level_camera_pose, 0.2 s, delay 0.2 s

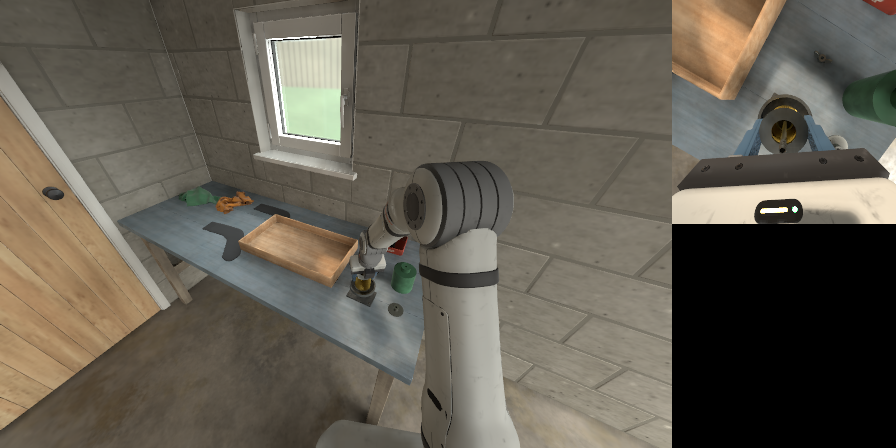R 98 622 553, -4 96 28, 99 0 13, 57. Base. Camera 727, 0 58 82, 100 0 0
R525655388496596528599500513057 B500500500

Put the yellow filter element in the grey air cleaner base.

R525655388496596529599500513082
